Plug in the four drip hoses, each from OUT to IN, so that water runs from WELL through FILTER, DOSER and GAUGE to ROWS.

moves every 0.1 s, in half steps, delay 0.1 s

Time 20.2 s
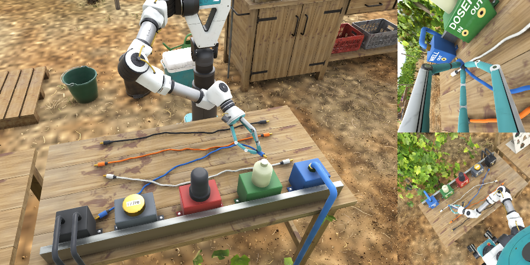C544 R550716450550552431470585543011t500485699i510504699m490503699e432642494

R497506449510550506500
R500510446509542504500e566504493
R504510447507534504500e559502495
R506508453t500504499i488497495m512497495
R506506461502510501500
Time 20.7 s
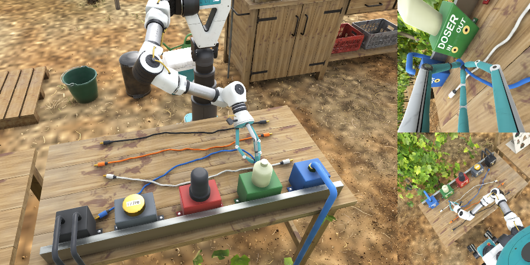C544 R548718439525558423483581556011t500485699i510503699m490504699e445643493

R503504474
Rm511497496
hold
hold
Rm511496496
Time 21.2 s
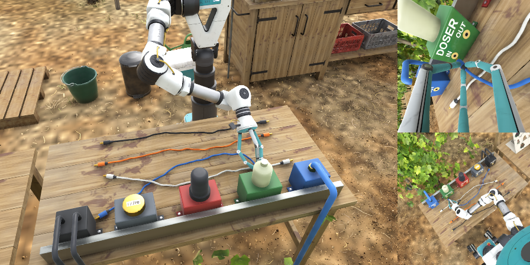C544 R548719433521559422485581557011t500485699i510504699m490504698e448644493

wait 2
R505498495498510501500
R510498489496516501500
R510498489496516501500
hold
R502498499498504501500
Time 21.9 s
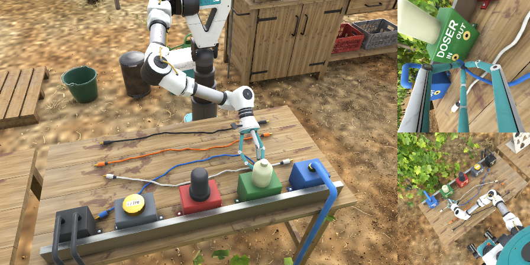C544 R549719432516558420488581557011t500485699i510504699m490504698e452645493

hold
hold
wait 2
R500498500
R501498498
R500498494
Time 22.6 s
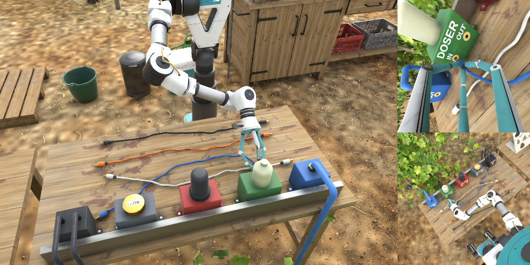C544 R549720431515558420489582557011t500485699i510504699m490504698e453645493

R502496493
R504496491
R505494488
R505496488i487497495
R505494486
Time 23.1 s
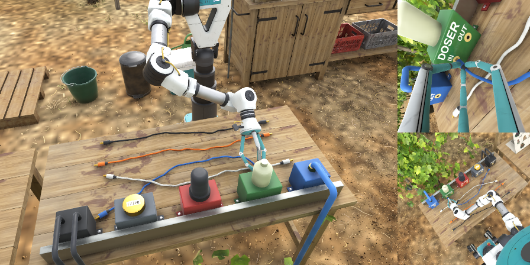C544 R549719429515558420489582557011t500486699i510504699m491504698e454645493

R504496484m510495496
R504494484t500501500i487495495
R503496487i488494495
hold
R502496493
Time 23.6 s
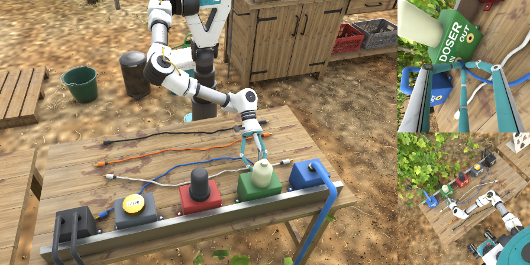C544 R550719427515558420489582557011t500487698i510506698m490506698e454645493

hold
hold
R503494489t500505499i481490492m516490493
R504492482t500506498i479489491m518489492
R504490478
